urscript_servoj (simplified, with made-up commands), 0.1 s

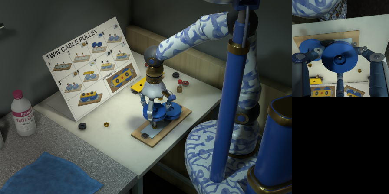R joints -52 3 0 126 0 51 -33, 263 259 106, 0 0 -100, 9 100 0, 77, tips 0 -50 146, 39 22 146, -39 22 146. Torso joints 519. Base. Camera -831 706 1130, 73 -28 -63, -35 -94 0
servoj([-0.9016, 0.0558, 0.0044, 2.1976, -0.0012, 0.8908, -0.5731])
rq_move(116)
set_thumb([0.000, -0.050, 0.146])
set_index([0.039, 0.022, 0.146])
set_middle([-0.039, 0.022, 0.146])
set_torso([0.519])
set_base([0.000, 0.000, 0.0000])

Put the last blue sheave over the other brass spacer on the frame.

servoj([-0.9015, 0.0586, 0.0047, 2.1989, -0.0011, 0.8871, -0.5726])
rq_move(142)
set_thumb([0.000, -0.034, 0.144])
set_index([0.016, 0.009, 0.140])
set_middle([-0.016, 0.010, 0.140])
